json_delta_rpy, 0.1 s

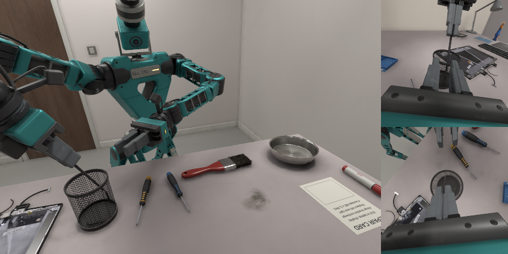R 441 -442 174, -15 44 -89, 95 30 -2, 5. L 427 -321 134, 22 -97 -8, -98 -22 0, 22. Camera 846 -504 369, -64 65 -41, 73 68 -7

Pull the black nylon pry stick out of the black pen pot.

{"right": {"position": {"x": -0.5, "y": 1.1, "z": 0.1}, "grip": 0.00}}
